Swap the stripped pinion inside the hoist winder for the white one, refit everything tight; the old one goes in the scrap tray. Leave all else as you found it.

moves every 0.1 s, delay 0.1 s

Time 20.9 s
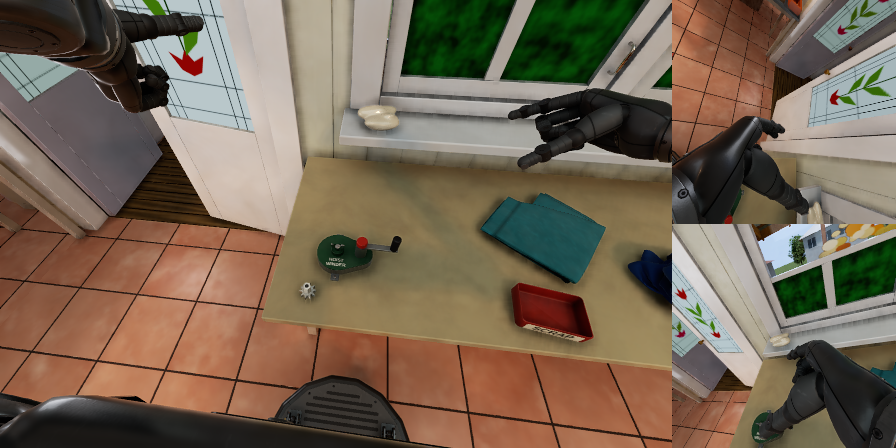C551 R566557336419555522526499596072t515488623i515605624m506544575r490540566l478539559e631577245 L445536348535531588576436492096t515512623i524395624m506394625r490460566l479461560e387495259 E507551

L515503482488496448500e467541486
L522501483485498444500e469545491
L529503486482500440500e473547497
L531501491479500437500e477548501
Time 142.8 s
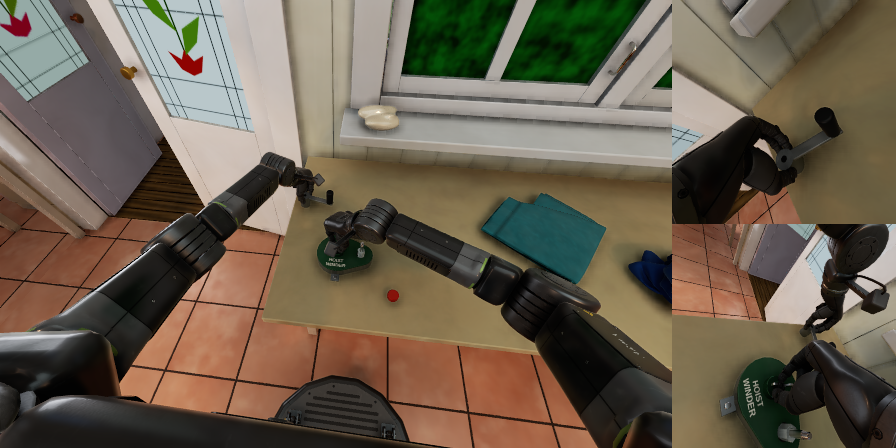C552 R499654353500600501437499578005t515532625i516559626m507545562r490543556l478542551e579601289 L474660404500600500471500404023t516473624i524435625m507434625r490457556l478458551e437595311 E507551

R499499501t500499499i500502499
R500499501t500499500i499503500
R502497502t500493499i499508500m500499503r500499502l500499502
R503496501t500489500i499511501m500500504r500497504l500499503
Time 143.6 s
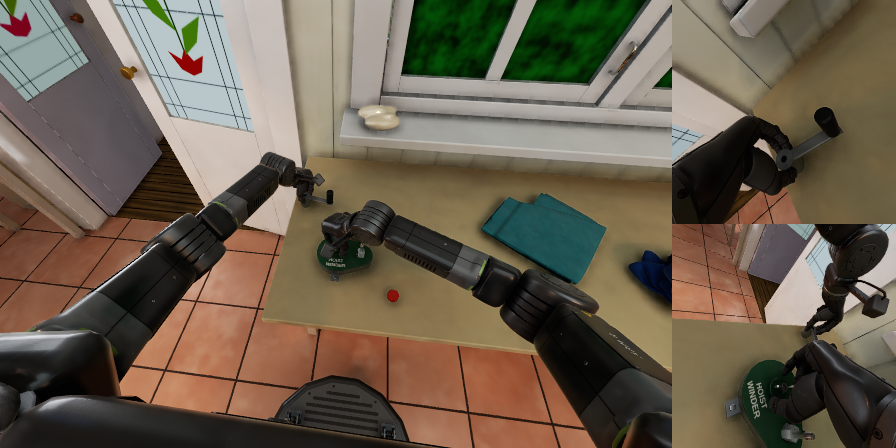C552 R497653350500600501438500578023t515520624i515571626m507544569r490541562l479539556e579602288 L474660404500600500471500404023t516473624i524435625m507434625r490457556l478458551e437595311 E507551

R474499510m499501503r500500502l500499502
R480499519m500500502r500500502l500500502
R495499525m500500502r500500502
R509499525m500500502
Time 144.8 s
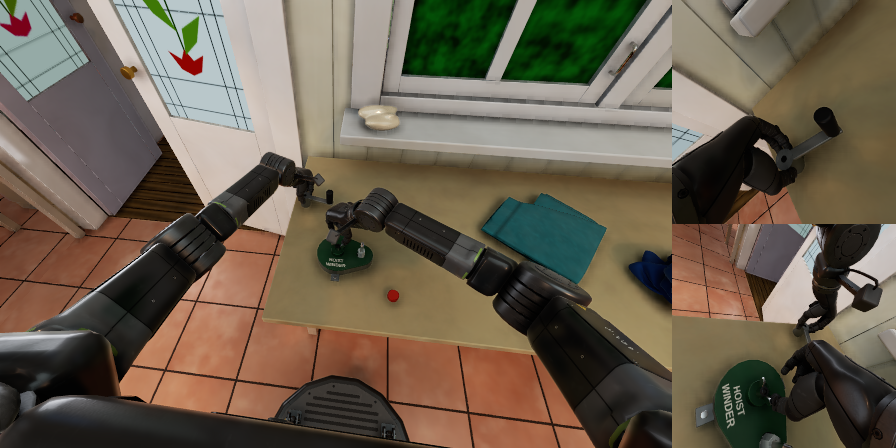C552 R501654359500600501438500578019t515524624i515572626m506544574r490541566l478540559e576600291 L474660404500600499471500404023t516473624i524435625m507434625r490457556l478458551e437595311 E507551

R488499481t500495501
R483499488
R479499495t502495500
R479499503t503496500
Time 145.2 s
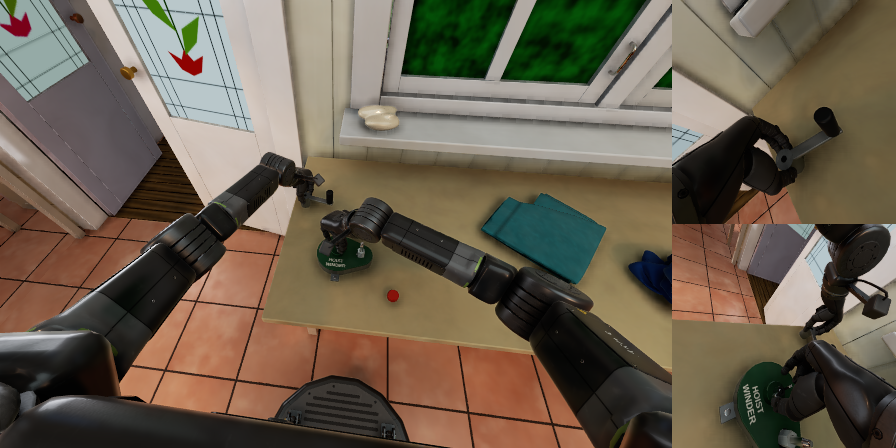C552 R496654353500600501438500578022t512521625i515572626m506544574r490541566l478540559e577601289 L474660404500600499471499404023t516473624i524435625m507434625r490457556l478458551e436595311 E507551

R482499512t504498500
R488498517t505501500
R497498520t506504500
R505498520t504507500
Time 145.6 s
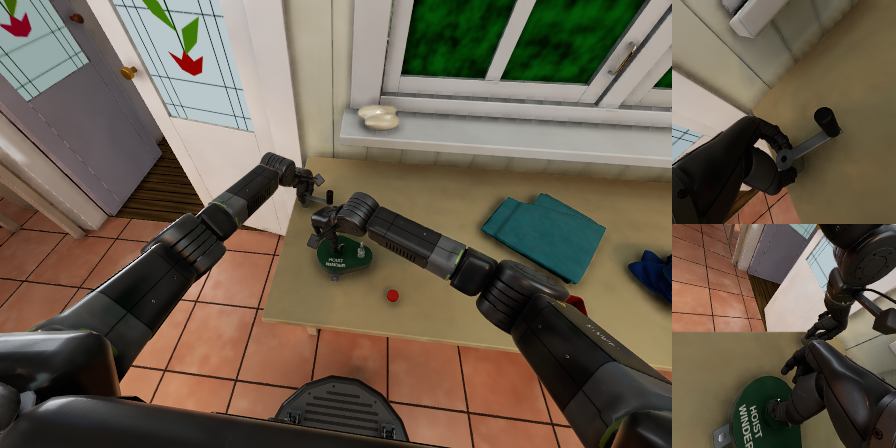C552 R491654358500600500438500578030t515513625i515572626m506544574r490541566l478540559e570601292 L474660404500600500471500404023t516473624i524435625m507434625r490457556l478458551e437595311 E507551

R514498516t502509499
R520498511t497510499
R523498501t495508499
R522499493t493505500
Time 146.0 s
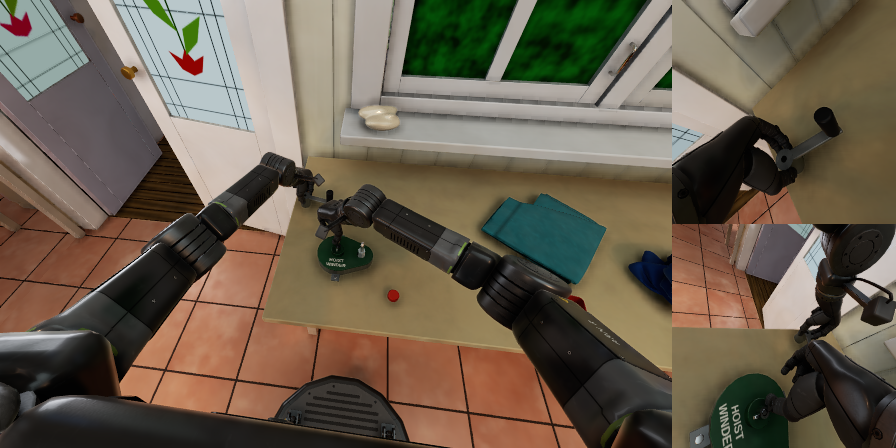C552 R496654363500600500438500578020t521523624i515572626m506544574r490541566l478540559e570599293 L474660404500600500471500404023t516473624i524435625m507434625r490457556l478458551e437595311 E507551

R516500484t494501500
R508500479t495497500 Lt504472490i498514495m499516493
R497499478t497495501
R489499481t499494501
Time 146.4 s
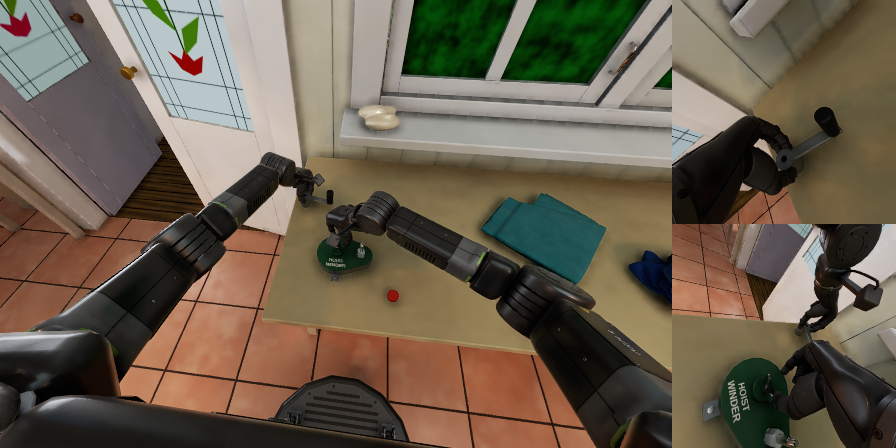C552 R501654357500600501438499578015t513528623i515572626m506544574r490541566l478540559e577601290 L474660404500600500471500404023t516473624i525435625m507434625r490457556l478458551e437595311 E507551

R483499488t500492501
R479499494t502492501e486499505
R478499502t505493501
R481499511t507496501
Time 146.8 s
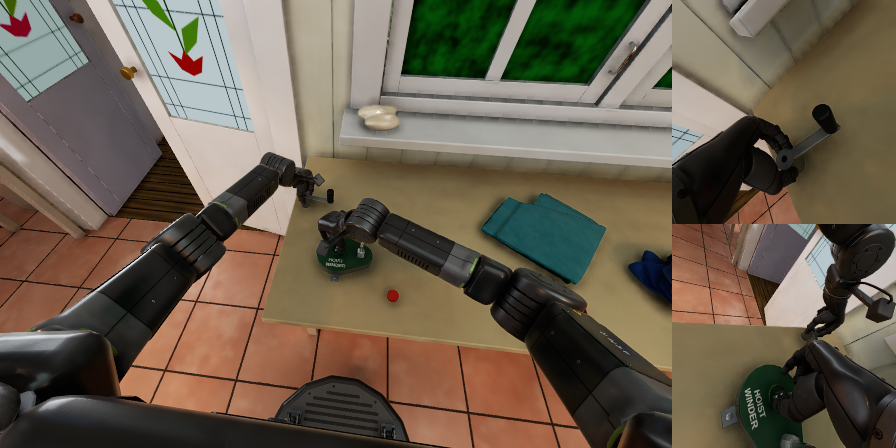C552 R495654353500600501438500578023t509520624i515572626m506544574r490541566l478540559e575602289 L474660404500600499471499404023t517473624i525435625m506434625r490457556l478458551e436595311 E507551

R488499517t508499501
R495498521t508503500 Lt501471490i497513496m499514495
R505498520t506507500
R513498517t502510499
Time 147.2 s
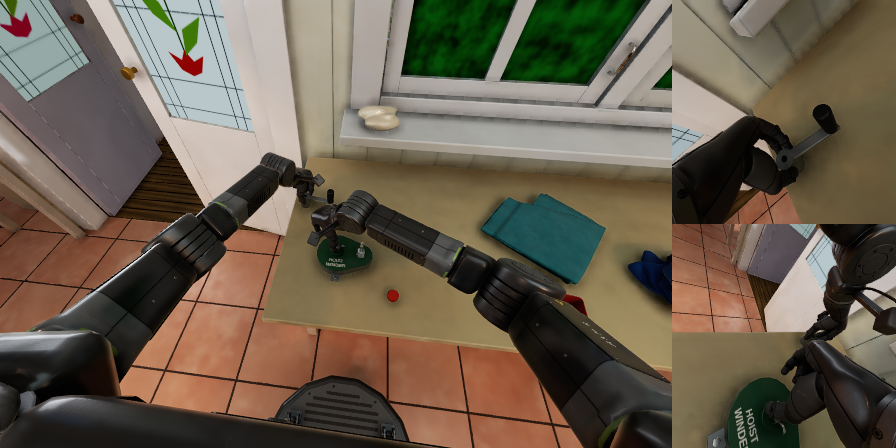C552 R491654360500600500438500578031t518512625i515572626m506544574r490541566l478540559e569600293 L474660404500600499471499404023t517473624i525435625m506434625r490457556l478458551e437595311 E507551

R516498510t498511499
R516498503t494509499
R511498499t493506499
R506499499t493502499
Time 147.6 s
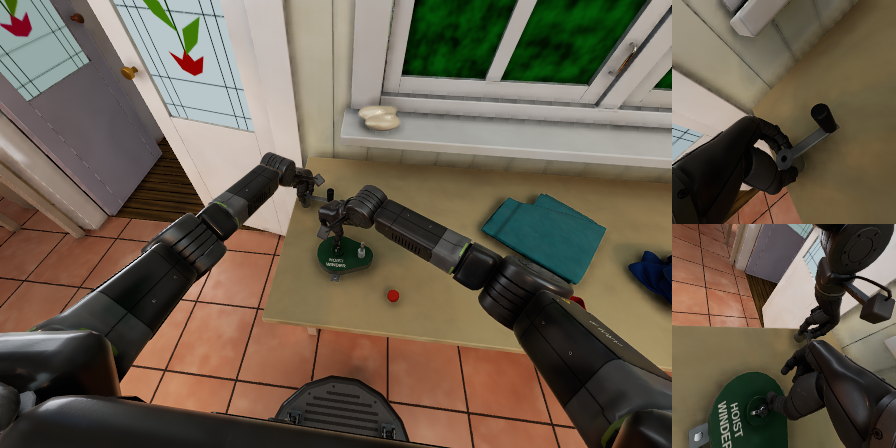C552 R496654363500600500438500578018t521525624i515572626m506544574r490541566l478540559e571599293 L474660404500600499471499404023t517472624i525435625m505434625r490457556l478458551e437595311 E507551

Rt494499500 Lt500472490m500515494
Rt495497500
Rt495496501
Rt496495501
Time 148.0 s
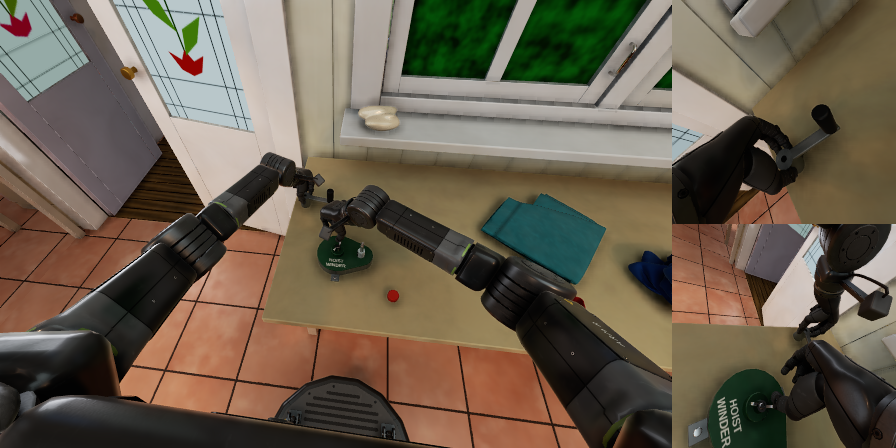C552 R497654363500600500438500578016t515527623i515572626m506544574r490541566l478540559e572599293 L474660404500600499471499404023t516472624i525435625m505434625r490457556l478458551e437595311 E507551

Rt497494501
Rt499494501
hold
Rt500495500
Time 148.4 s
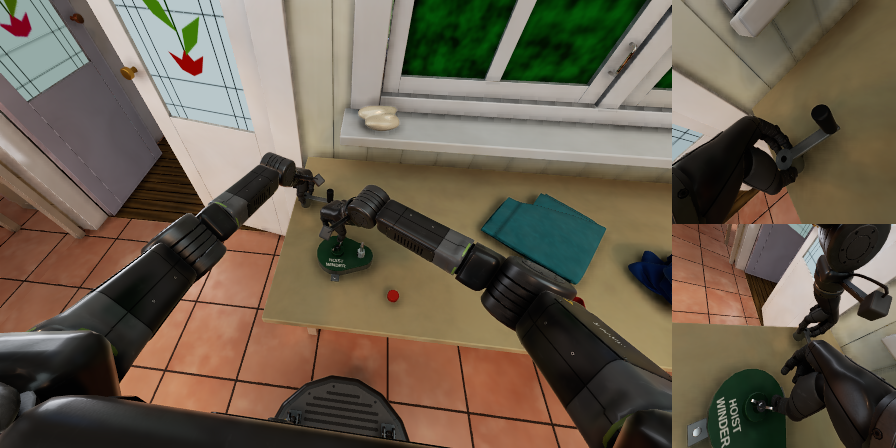C552 R497654363500600500438500578020t512523624i515572626m506544574r490541566l478540559e572599293 L474660404500600499471499404023t516472624i525435625m505434625r490457556l478458551e437595311 E507551

R501499498t501495500
R503499497t502496500
R505499496
R506499495t502497500
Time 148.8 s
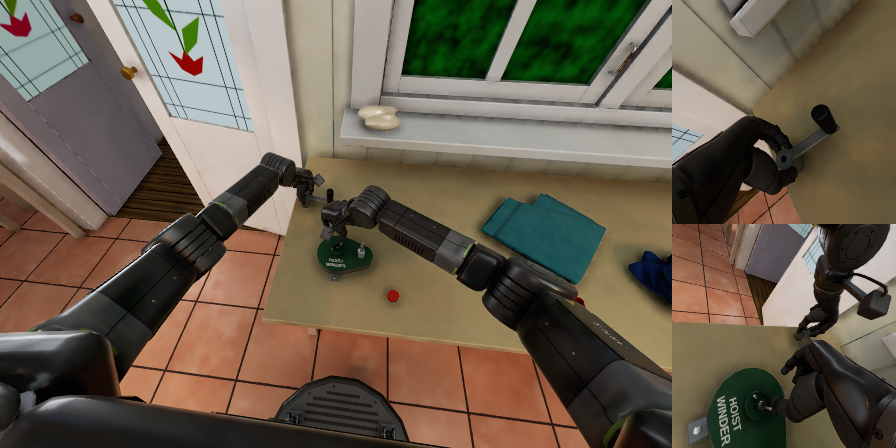C552 R498654362500600501438500578022t513521624i515572626m506544574r490541566l478540559e572599293 L474660404500600499471499404023t516472624i525435625m505434625r490457556l478458551e437595311 E507551

R506499495
R505499494t501497500
R504499494
R503499493
